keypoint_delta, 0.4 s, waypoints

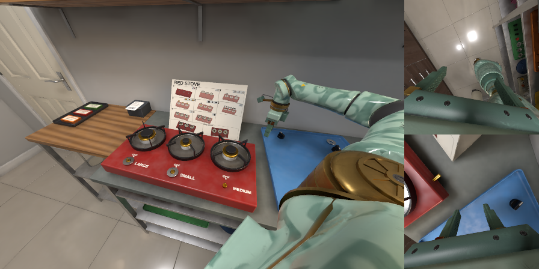R 319 402 506, 0 100 -1, 60 1 80, 53. L -457 235 -96, 0 100 0, 76 0 65, 110. Base. Head -41 40. Camera 518, 0 64 77, 100 0 0

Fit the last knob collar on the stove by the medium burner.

R595549531494501507508500495 L500500500 B500500500
